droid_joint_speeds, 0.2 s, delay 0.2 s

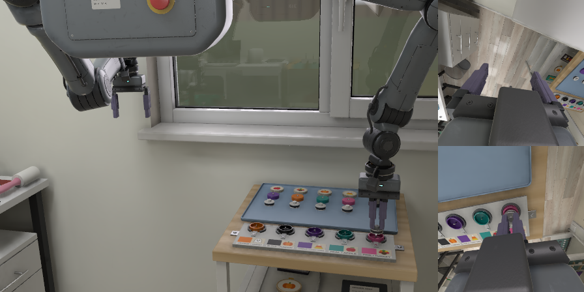R joints 50 76 -111 96 -31 -14 113, 249 -485 54, 0 0 -100, -16 -99 0, 11. L joints 34 -5 11 73 -32 -109 25, 599 229 264, 0 0 -100, 0 -100 0, 94. Torso joints 699. Base. Camera -943 -260 586, 95 13 -27, 12 -99 -4

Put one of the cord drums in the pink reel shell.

[-0.01, -0.02, 0.00, -0.03, 0.01, 0.01, 0.00, 0.98, 0.00, 0.00, 0.00, 0.00, 0.00, 0.00, 0.00, 0.00, 0.000, 0.000, 0.000, 0.00]
